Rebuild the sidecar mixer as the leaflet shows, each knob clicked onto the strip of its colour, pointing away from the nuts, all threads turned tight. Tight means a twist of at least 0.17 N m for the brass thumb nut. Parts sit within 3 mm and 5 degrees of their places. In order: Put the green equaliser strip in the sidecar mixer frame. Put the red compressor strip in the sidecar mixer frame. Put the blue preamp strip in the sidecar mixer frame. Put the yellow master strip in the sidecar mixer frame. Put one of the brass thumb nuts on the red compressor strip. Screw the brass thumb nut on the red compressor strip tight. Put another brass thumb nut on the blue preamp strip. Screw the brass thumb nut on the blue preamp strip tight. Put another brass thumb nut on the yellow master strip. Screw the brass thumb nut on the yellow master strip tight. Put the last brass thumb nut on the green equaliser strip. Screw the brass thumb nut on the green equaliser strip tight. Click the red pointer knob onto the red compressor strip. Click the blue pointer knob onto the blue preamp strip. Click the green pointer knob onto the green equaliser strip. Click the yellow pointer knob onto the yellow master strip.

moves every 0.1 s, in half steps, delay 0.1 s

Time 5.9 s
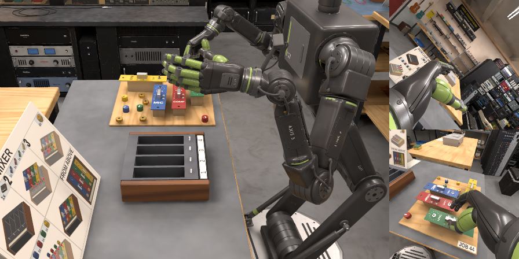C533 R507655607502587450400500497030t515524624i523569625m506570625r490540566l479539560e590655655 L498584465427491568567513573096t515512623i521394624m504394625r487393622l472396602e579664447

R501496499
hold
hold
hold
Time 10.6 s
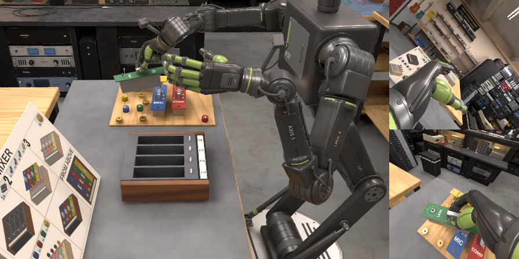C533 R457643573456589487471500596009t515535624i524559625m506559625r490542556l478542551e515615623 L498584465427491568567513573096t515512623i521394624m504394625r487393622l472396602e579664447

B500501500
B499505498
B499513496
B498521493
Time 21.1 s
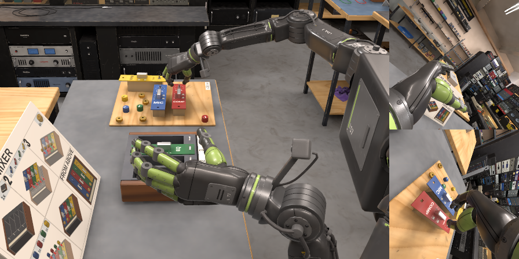C533 R489658578498587550400500497030t515524624i524570626m506569625r490540566l478539560e589599560 L492584381447491585583514553096t515512623i521394624m504394625r487393622l472396602e566664342

hold
hold
hold
R502496496
R500496494
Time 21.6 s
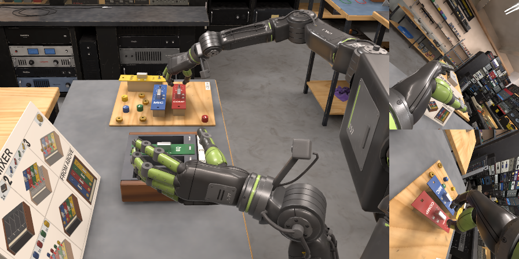C533 R489658578498587550400500497030t515524624i524570626m506569625r490540566l478539560e589599560 L493584381447491585583513553096t515512623i521394624m504394625r487393622l472396602e566664342

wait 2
R503498497
hold
R505510506
R508530517
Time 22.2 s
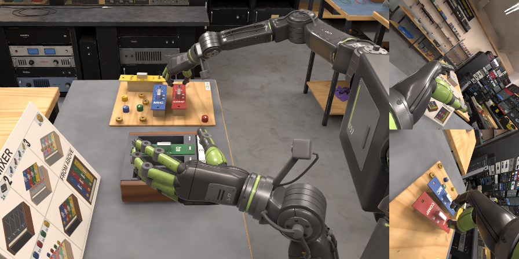C533 R489658577498586550400500497030t515524624i524570626m506569625r490540566l478539560e588599560 L493584381447491585583513553096t515512623i521394624m504394625r487393622l472396602e566664342

R507544520500502500500t500506500i500494500m500495500
R505546512
R501534501500500500500t500506500i500494500m500495500
R501514499t500505500i500493500m500495500
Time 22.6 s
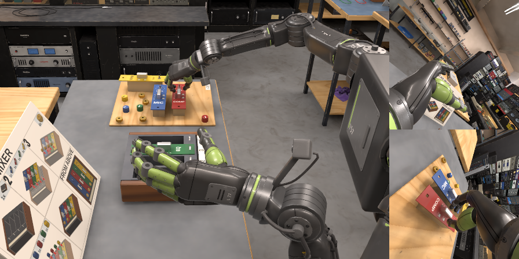C533 R490667581499587550400500498022t515528624i524565626m506566625r490540566l478539560e588602560 L493584381447491585583514553096t515512623i521394624m504394625r487393622l472396602e566664342

Rt500504500i500494500m500495500
Rt500504500i499493500m500495500
Rt500505500i499499499m500494500
R503498497t500503499i499496499m500498499
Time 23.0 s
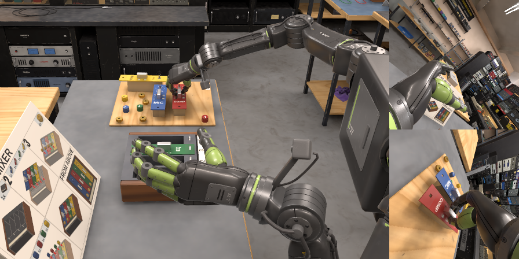C533 R490669581499587550400500497012t515533625i524560626m506561626r490540566l478539560e587603560 L493584381447491585583513553096t515512623i521394624m504394625r487393622l472396602e566664342

Rt501511496i499493497m500496497r500500498l501500498
Rt502518493i498489496m499492495r500500497
Rt502520493i498488496m499491496r500500497l501500497
Rt502519493r500500497
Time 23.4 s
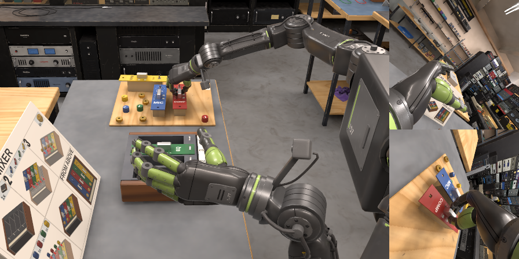C533 R490669581499587550400500498009t515535624i524558626m507559625r490540564l479539558e587603560 L493584381447491585583514553096t515512623i521394624m504394625r487393622l472396602e567664342

Rr500500497l501500497
Rr500500497
R501492499r500500497l500500498
R501468499r500501497l500500498
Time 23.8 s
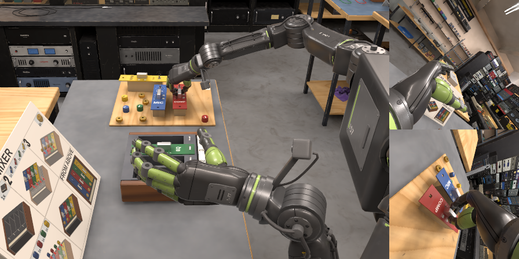C533 R490669581499587550400500498009t515535624i524558626m506559625r490540560l479539554e588603560 L493584381447491585583513553096t515512623i521394624m504394625r487393622l472396602e567664342

R500436497
R500406492500498500500r500501498l500501498
R502396479499492499500e510464502
R500412446493478495500e507472502
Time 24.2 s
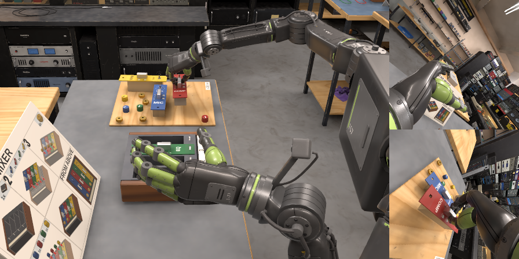C533 R490652579498587549400500495009t515535624i524558626m506559625r490541557l479540552e590598561 L493584381447491585583514553096t515512623i521394624m504394625r487393622l472396602e567664342

R496440415488464492500r499501499l500501499e499480499
R495464399486456491500
R496476394488454492500
R496482391489452494500r500502499l500501499
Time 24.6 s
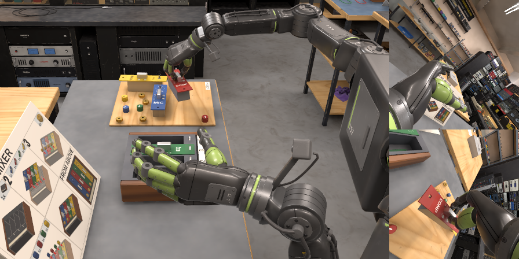C533 R488644559490591539406505465009t515535624i524558626m506559625r490542556l478541551e590595561 L492584381447491585583513553096t515512623i521394624m504394625r487393622l472396602e566664342

R496486391489450497500
R496490391489450497500
R494494389490450498500
R494496389493450501500e467502487
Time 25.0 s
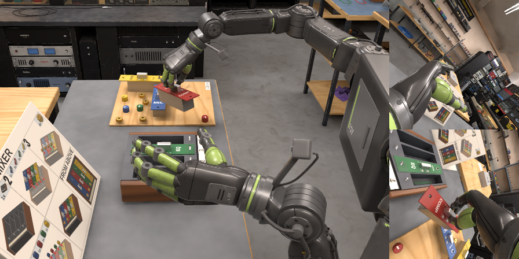C533 R487642538481594528423503436009t515535624i524558626m506559625r490543556l478542550e587595559 L493584381447491585583513553096t515512623i521394624m504394625r487393622l472396602e566664342

R496496391494450503500e464498484
R497496392496450504500e458500481
R497498392497450506500
R497500392498450507500
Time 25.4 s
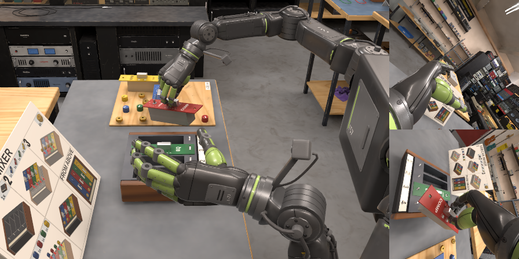C533 R485642514470594516453500412009t515535624i524558626m506559625r490543556l478542550e580595556 L492584381447491585583513553096t515512623i521394624m504394625r487393622l472396602e566664342

R497504395498450507500
R497508395498452510500
R498512399502454511500e448514463
R498518421502464511500e458512468
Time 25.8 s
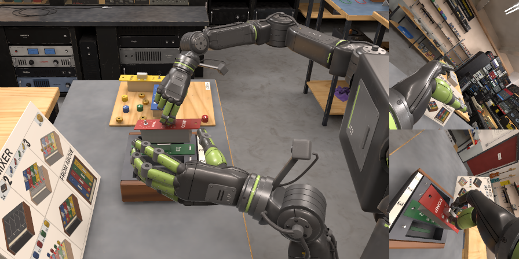C533 R483645487460592501493498400009t515535624i524558626m506559625r490543556l478542550e566600548 L492584381447491584583513553096t515512623i521394624m504394625r487393622l472396602e566664342

R500520446501476507500e470512476
R503514473500488503500
R503502492
hold
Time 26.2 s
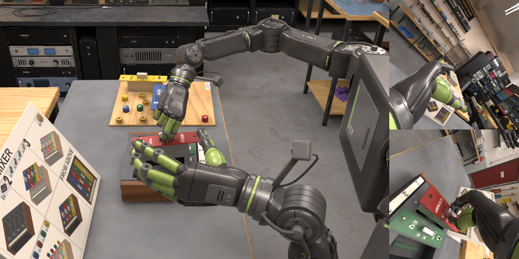C533 R482648479457590497505499400009t515535624i524558626m506559625r490543556l478542550e562601545 L492584381447491584583513553096t515512623i521394624m504394625r487393622l472396602e566664342

hold
hold
hold
hold
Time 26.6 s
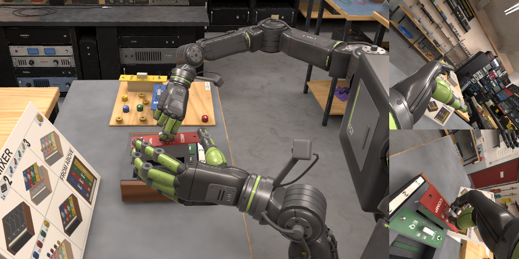C533 R482648479457590497504498400009t515535624i524558626m506559625r490543556l478542550e563601545 L493584381447491585583513553096t515512623i521394624m504394625r487393622l472396602e566664342

hold
R503496503
hold
hold
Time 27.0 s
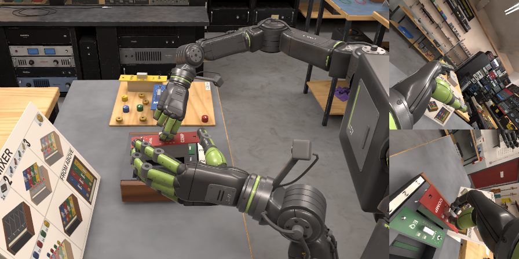C533 R482649480457590497504498400009t515535624i524558626m506559625r490543556l478542550e563602545 L492584381447491585583513553096t515512623i521394624m504394625r487393622l472396602e566664342

hold
hold
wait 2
R493508498499502499500
R485520498496504498500
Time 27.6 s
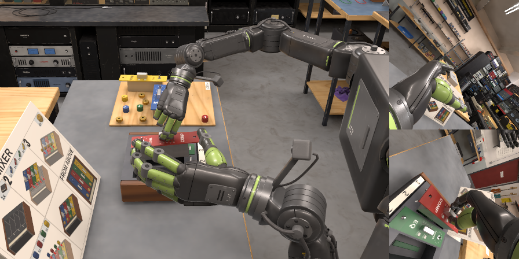C533 R482649480457590497504498400009t515535624i524558626m506559625r490543556l478542550e563602545 L492584381447491585583513553096t515512623i521394624m504394625r487393622l472396602e566664342

R487520498
R496512501500502500500
R501506499
R502504496
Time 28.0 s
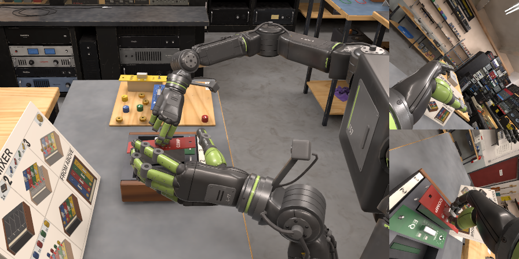C533 R479653480458591496502497400009t515535624i524558626m506559625r490543556l478542550e561604544 L492585381447491584583513553096t515512623i521394624m504394625r487393622l472396602e566664342

R497502497500500503500
R493502501
R498502504500500508500
R508504503499500511500
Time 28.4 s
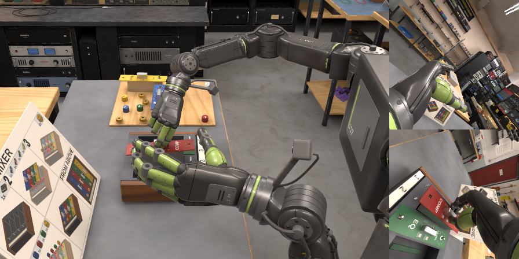C533 R478655479457590496502497400009t515535624i524558626m506559625r490543556l478542550e560605543 L493584381447491584583513553096t515512623i521394624m504394625r487393622l472396602e566664342

R513506499499500511500
R513506496500500508500
R509502498
hold
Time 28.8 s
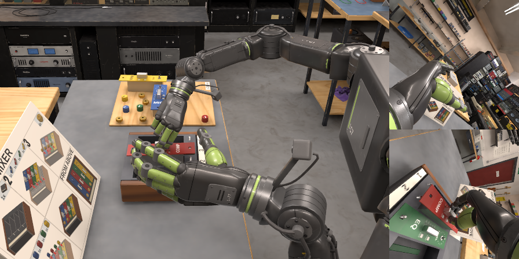C533 R480657479450587496502497400009t515535624i524558626m506559625r490543556l478542550e563607546 L493584381447491585583513553096t515512623i521394624m504394625r487393622l472396602e566664342

hold
R503520500500500503500
R504542502
R506544503
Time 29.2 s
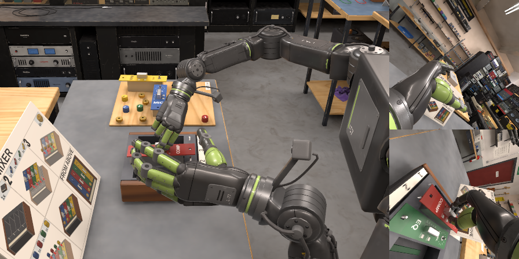C533 R480659479450586496502496400009t515535624i524558626m506559625r490543556l478542550e564608546 L492584381447491585583513553096t515512623i521394624m504394625r487393622l472396602e566664342

R503532500499500501500t502514495i498491497m500493497e500514497
R503516500t500505499i499497499m500498499
Rt500499500i500501500m500501500
Rt500497500i500503500m500503500
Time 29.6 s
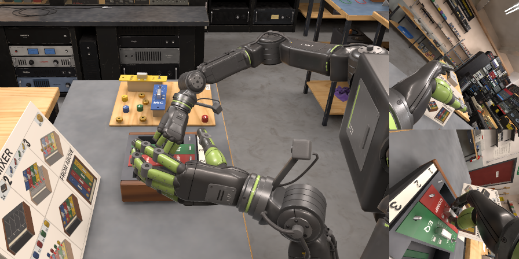C533 R480667480449586495502496400009t515534624i524558626m506559625r490543556l478542550e564611545 L492584381447491585583513553096t515512623i521394624m504394625r487393622l472396602e567664342

Rt500495500i500505500m500505500
Rt500494500i500508500m500506500r500498504l501498504
Rt500497500i500505499m500503500l500499503
Rr500498507l501498506
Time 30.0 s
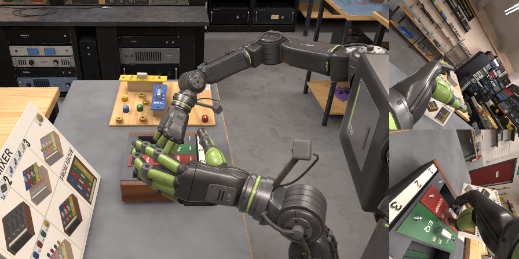C533 R480667480449586495502496400022t515528624i524565626m506565625r490542558l478541552e564612545 L493584381447491585583513553096t515512623i521394624m504394625r487393622l472396602e567664342

Ri500499500r500500504l500499503
Rr500500504
Rr500500502l500500502
Rr500500502
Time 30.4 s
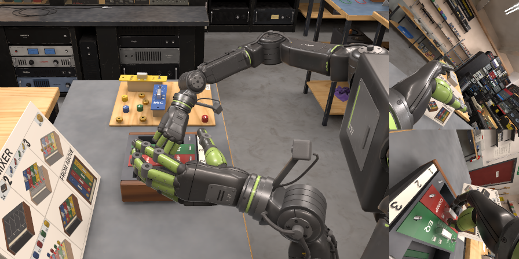C533 R480667480449586495502496400022t515528624i524565626m506565625r490541563l478539556e564612545 L493584381447491585583513553096t515512623i521394624m504394625r487393622l472396602e567664342

Rr500500502
R501494501l501500502
R501468507500504497500r500499501
R500442521500510494500t500496500i500504500m500504500
R496442558498526489500
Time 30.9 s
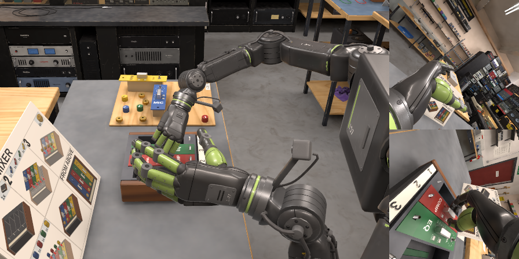C533 R480662481450587497500496400022t515528624i524565626m506566625r490541566l479539559e565608547 L492584381447491585583513553096t515512623i521394624m504394625r487393622l472396602e567664342

R491458592492542483500e527466524
R490474611488550487500
R491484616488552495500
R493490617487554501500
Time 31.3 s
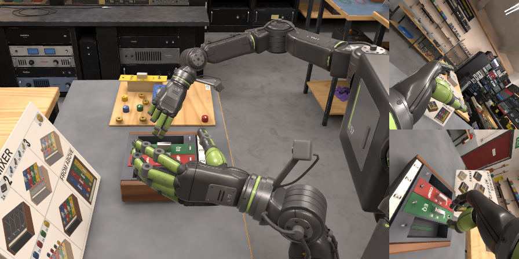C533 R478655498459591504473492404030t515524624i524569626m506569625r490540566l479539559e571604551 L493584380447491585583513553096t515512623i521394624m504394625r487393622l472396602e567664342

R491492616489554502500
R490496614489552502500e536492519
R490498614487552504500e533490516
R491498616487552506500
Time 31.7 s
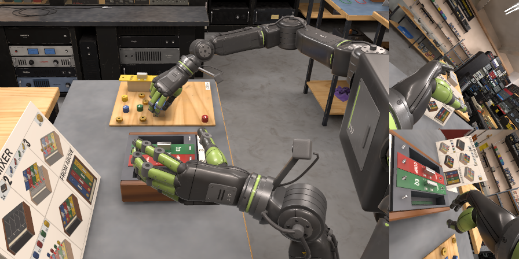C533 R476654525461592511438483424030t515524624i524569626m506569625r490540566l479539559e581603557 L493584381447491585583514553096t515512623i521394624m504394625r487393622l472396602e567664342

R491498616488552505500
R490500614496554498500
R487502611505556490500
R485506603518558484500
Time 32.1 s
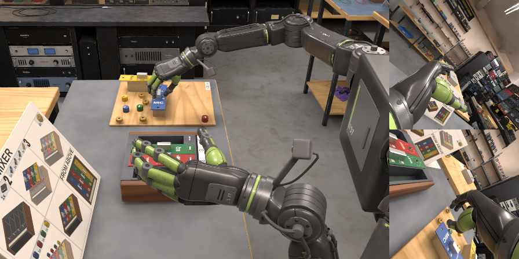C533 R474654551466592519413477456030t515524624i524569626m506569625r490540566l479539559e585602559 L493584381447491585583513553096t515512623i521394624m504394625r487393622l472396602e566664342

R485510594530556476500
R486512572532546476500e435482464
R491512546528532480500
R496506522518516490500
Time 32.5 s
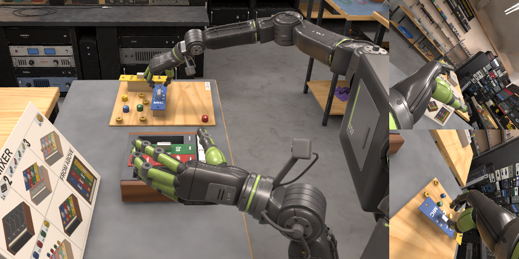C533 R472657573492590543400495492030t515524624i524569626m506569625r490540566l479539559e575599554 L492584381447491584583513553096t515512623i521394624m504394625r487393622l472396602e566664342

hold
hold
R503496497503500500500
hold
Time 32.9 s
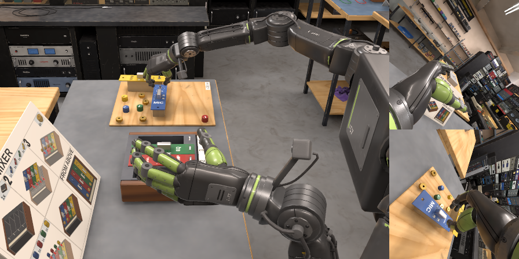C533 R472658576499587550400500499030t515524624i524569626m506569625r490540566l479539559e571598551 L493584381447491585583514553096t515512623i521394624m504394625r487393622l472396602e567664342

R500498497
R500502500
R501520507
R499540514499500499500t500506500i500493500m500495500
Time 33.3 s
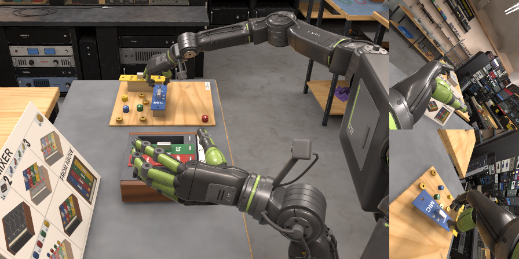C533 R472658576499586550400500499030t515524624i524569626m506569625r490540566l479539559e571598551 L492584381447491585583513553096t515512623i521394624m504394625r487393622l472396602e567664342

R499548511
R501542504i500493500m500495500
R503524500t500504500i500493500m500495500
Rt500504500i500493500m500495500
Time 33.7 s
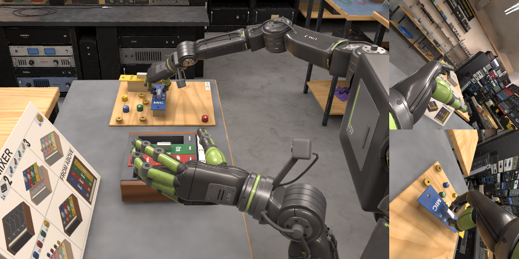C533 R471668579500587550400501499019t515530624i524562626m506565625r490540566l479539559e568603550 L492584381447491585583513553096t515512623i521394624m504394625r487393622l472396602e567664342

Rt500504500i500493499m500495500
Rt500504500i499498499m500494500
Rt501500500m500494500
Rt500503499i499496499m500499499
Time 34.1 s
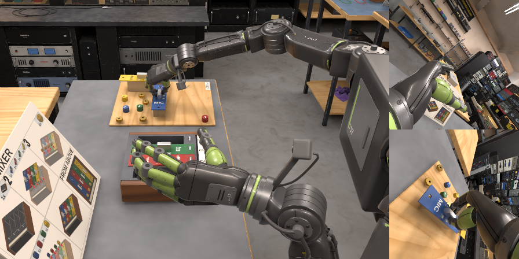C533 R471669579500587550400501499011t515532625i524558626m506558626r490540566l479539559e568604550 L493584381447491584583514553096t515512623i521394624m504394625r487393622l472396602e567664342

Rt501510497i499492498m500496497r500500499l500500499
Rt502518494i498489497m499494496r500500497l500500497
Rt502522492i498488495m499491495
Rm499491496r500500497l501501497
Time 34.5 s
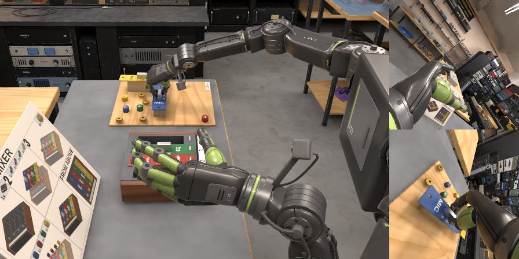C533 R471669579500587550400501499010t515533624i524557626m507558625r490540565l479539558e568604550 L493584381447491585583513553096t515512623i521394624m504394625r487393622l472396602e567664342

R503494497r500500497l501501498
R503466497l501501498
R502432496i497489496r500500497l500500498
R503402489499496501500e514458509
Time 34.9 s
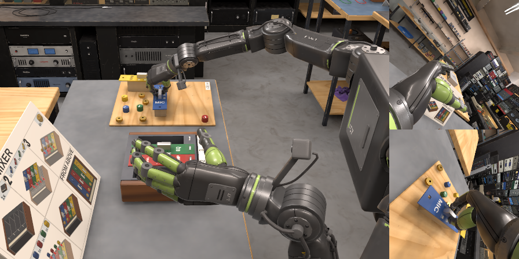C533 R471667579500587550400501499009t515533624i525556626m506558625r490540561l479540555e569603550 L492584381447491585583513553096t515512623i521394624m504394625r487393622l472396602e567664342

R507392472499494501500r500501497l500500498e517450509
R514412438497486500500
R522444405496476496500
R524464389494472497500i497488496r500501498l500501498
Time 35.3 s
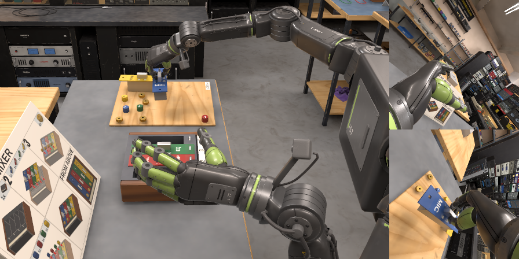C533 R473647570496588548400501490009t515533624i525557626m506558625r490541558l479540553e576593554 L493584381447491585583513553096t515512623i521394624m504394625r487393622l472396602e566664342

R524478387494472497500
R526486385494470497500
R524488384496470498500r499502499l500501500e504492502
R526492382496470498500e497486497
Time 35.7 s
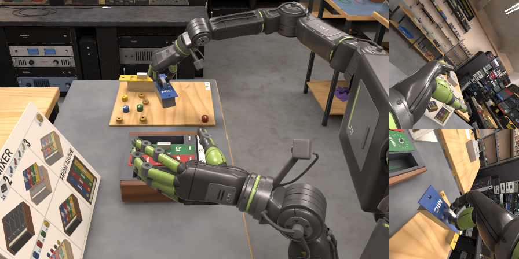C533 R477643548489589544404502471009t515533624i525556626m506558625r490542556l478541551e579592555 L493584381447491585583513553096t515512623i521394624m504394625r487393622l472396602e566664342

R526494382496470498500
R526496382499470499500
R526496385499470499500
R526498385497470500500
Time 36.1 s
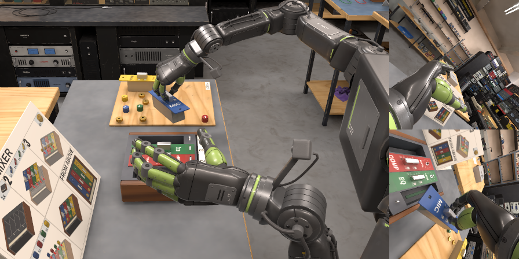C533 R482642523480590539413502450009t514533624i525556626m506558625r490543556l478542551e578590555 L493584381447491585583513553096t515512623i521394624m504394625r487393622l472396602e566664342

R526496385499470501500e470494481
R527496387501470501500e466488477
R525494391501470501500e463490474
R522496408501476501500e466492474
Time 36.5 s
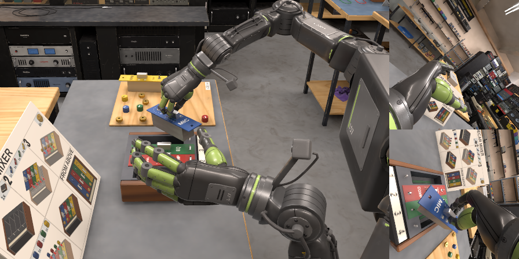C533 R487642497471590533427502432009t514533624i525556626m506558625r490543556l478542551e572589551 L492584381447491585583514553096t515512623i521394624m504394625r487393622l472396602e567664342

R518496430501482501500
R510498464500490500500
hold
hold
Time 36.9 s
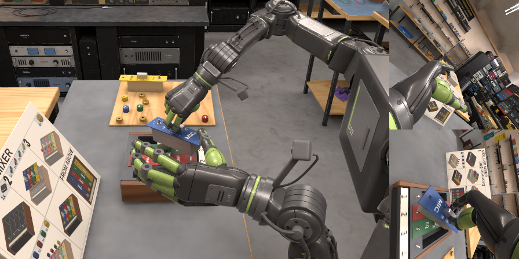C533 R490642481466589530437502422009t514533624i525556626m506558625r490543556l478542551e566588547 L492584380447491584583513553096t515512623i521394624m504394625r487393622l472396602e566664342

hold
R503496500
hold
B500498503
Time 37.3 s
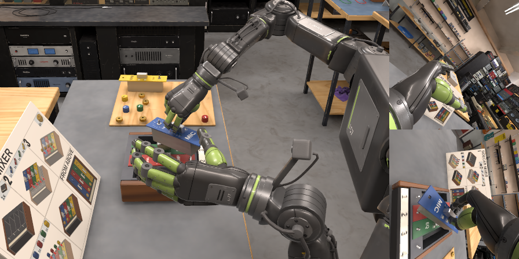C533 R490642482466589529437502422009t514533624i525556626m506558625r490543556l478542551e566588547 L493584381447491585583513553096t515512623i521394624m504394625r487393622l472396602e566664342

B499491511
B497482523
B496472535
B496464545
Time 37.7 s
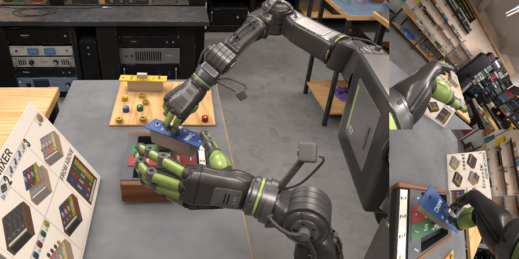C533 R489642480466589529440502420009t514533624i525556626m506558625r490543556l478542551e563588549 L495585379444490583582513556096t515512623i521394624m504394625r487393622l472396602e570664344

B495456554
B494450563
B494445569
B495441573
